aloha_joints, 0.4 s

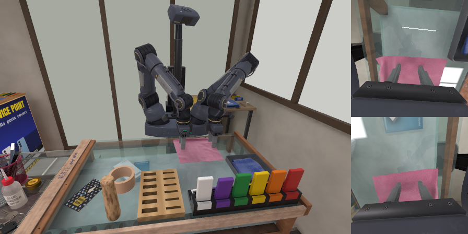R joints -30 40 0 99 -22 53 -48, 427 -12 952, -1 0 -100, -100 -5 1, 45. L joints 17 34 39 110 -47 61 -39, 420 145 952, -1 0 -100, 100 5 -1, 46. Torso joints 532. Base. Camera 1122 -107 1405, -91 8 -40, 8 100 2
[0.293, 0.587, 0.684, 1.912, -0.813, 1.067, -0.674, 0.42, -0.521, 0.700, 0.000, 1.729, -0.378, 0.933, -0.839, 0.41, 0.532, 0.000, 0.000, 0.000]

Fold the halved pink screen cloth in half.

[0.290, 0.605, 0.673, 1.903, -0.827, 1.050, -0.668, 0.42, -0.514, 0.722, -0.002, 1.709, -0.382, 0.925, -0.844, 0.41, 0.532, 0.000, 0.000, 0.000]
